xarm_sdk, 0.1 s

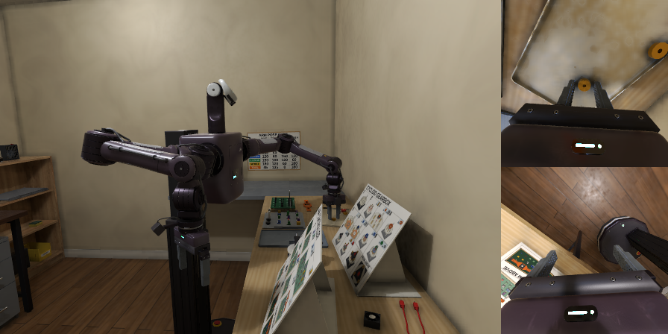R 162 -465 146, 0 0 -100, -84 55 0, 110. L 512 450 26, 0 0 -100, 86 50 0, 37. Base. Camera 536 -1143 545, -28 95 -15, 96 28 -3
right.set_servo_cartesian([161.6, -464.6, 145.8, 180.0, 0.1, -123.2])
right.set_gripper_position(850)
left.set_servo_cartesian([511.5, 450.3, 25.8, 180.0, -0.1, 120.3])
left.set_gripper_position(283)
base.move(0.0, 0.0, 0.0)

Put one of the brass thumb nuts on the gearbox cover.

right.set_servo_cartesian([161.5, -464.5, 145.8, 179.9, 0.1, -123.2])
left.set_servo_cartesian([511.1, 449.7, 20.7, 179.9, 0.0, 120.1])
left.set_gripper_position(0)
